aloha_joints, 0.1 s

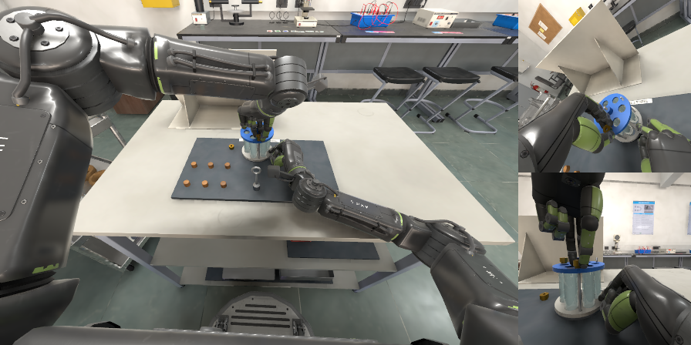R joints 48 33 -71 115 -20 -61 114, 547 -18 876, 62 54 -57, 78 -32 54, 0, tips 21 44 81, 17 50 125, 6 43 74, -10 41 66, -22 39 60. L joints 116 8 -107 90 76 -92 110, 526 21 963, 7 5 -100, -85 -52 -9, 8, tips 16 -31 124, 23 -52 125, 7 -56 126, -10 -42 57, -22 -42 51. Torso joints 307. Base. Head 2 48. Camera 94 5 1275, 67 3 -74, 4 -100 0
[2.020, 0.137, -1.867, 1.564, 1.334, -1.611, 1.920, 0.08, 0.016, -0.031, 0.124, 0.023, -0.052, 0.125, 0.007, -0.056, 0.126, -0.010, -0.042, 0.057, -0.022, -0.042, 0.051, 0.844, 0.581, -1.231, 2.010, -0.341, -1.067, 1.997, 0.00, 0.021, 0.044, 0.081, 0.017, 0.050, 0.125, 0.006, 0.043, 0.074, -0.010, 0.041, 0.066, -0.022, 0.039, 0.060, 0.307, 0.000, 0.000, 0.000, 0.041, 0.838]

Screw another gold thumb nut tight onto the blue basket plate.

[2.007, 0.283, -1.837, 1.707, 1.235, -1.407, 1.653, 0.00, 0.014, -0.046, 0.119, 0.021, -0.045, 0.122, 0.006, -0.045, 0.121, -0.010, -0.043, 0.056, -0.021, -0.041, 0.052, 0.841, 0.578, -1.234, 1.998, -0.336, -1.061, 1.998, 0.00, 0.021, 0.045, 0.080, 0.016, 0.053, 0.125, 0.006, 0.043, 0.074, -0.010, 0.040, 0.066, -0.022, 0.039, 0.061, 0.307, 0.000, 0.000, 0.000, 0.040, 0.838]
